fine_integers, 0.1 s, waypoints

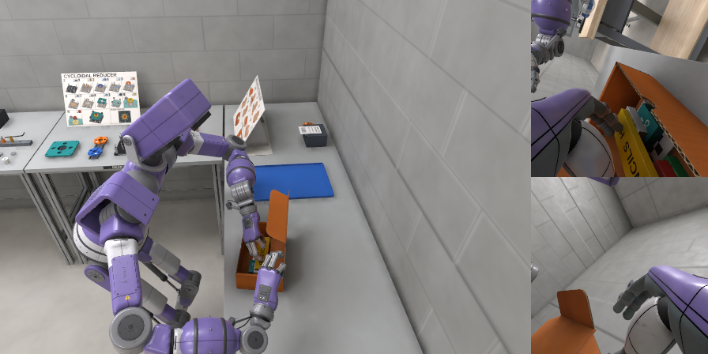R 504 -209 236, 33 88 -35, -4 38 92, 52, tips 15 14 125, 23 81 126, 6 80 125, -10 40 66. L 435 -13 71, 50 -6 -86, 3 100 -6, 70, tips 13 -5 124, 22 -89 126, 7 -90 125, -10 -41 65. Base. Camera 535 -869 1093, -8 78 -62, 99 10 0
50364,-20938,23647,2133,23517,15806,5179,1499,1380,12453,2338,8081,12556,627,8038,12524,-981,4022,6571,43501,-1253,7081,161,26105,-849,6969,1329,-507,12432,2183,-8922,12575,653,-9031,12547,-1011,-4060,6488,0,0,0

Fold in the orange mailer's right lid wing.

51422,-22393,21431,2052,23284,15851,5213,1463,1343,12408,2332,8005,12500,625,8060,12528,-980,4030,6561,43516,-1191,6566,189,26181,-685,7061,1535,-504,12449,2399,-8963,12594,651,-9052,12549,-1010,-4060,6498,2,-17,3
